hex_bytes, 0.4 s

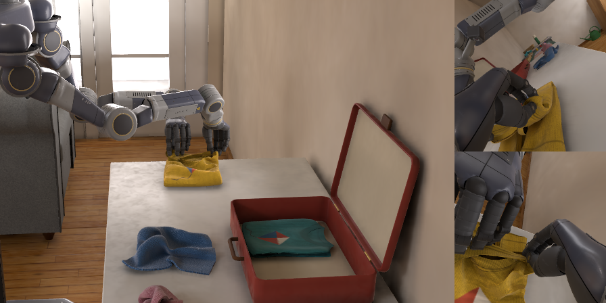R -37 797 2121, 0 100 -1, 15 1 99, 0, tips 14 53 119, 21 54 125, 4 55 125, -13 49 122, -27 51 109. L -155 797 2110, 8 82 -57, -10 58 81, 0, tips 16 -48 120, 26 -57 126, 3 -57 126, -13 -51 122, -28 -52 109. Base. Camera 858, 1 35 94, 100 -2 0

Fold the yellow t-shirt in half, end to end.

7F97FE7FE800800800FFF8008008008008008008008008008008008008008008008017F5803800800800FFF800800800800800800800800800800800800800800800800800800
